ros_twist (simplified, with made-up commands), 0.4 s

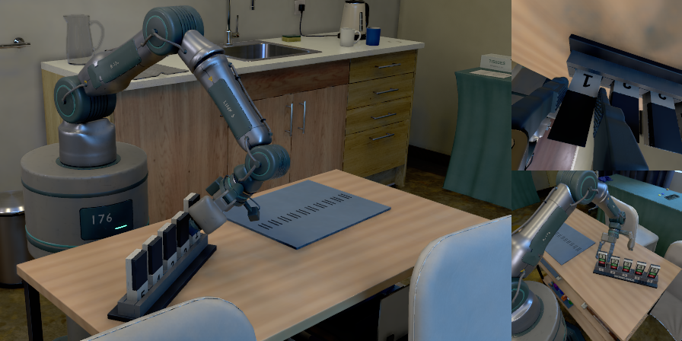R 505 74 80, -55 -43 -71, 63 -77 -2, 47. Base. Camera 1773 -577 697, -80 51 -32, 53 84 2

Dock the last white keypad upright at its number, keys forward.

twist: {linear: {x: 0.001, y: 0.001, z: -0.026}, angular: {x: 0.00, y: 0.00, z: 0.00}}
gripper: {position: 0.044}
cmd_vel: {linear: {x: 0.000, y: 0.000}, angular: {z: 0.000}}
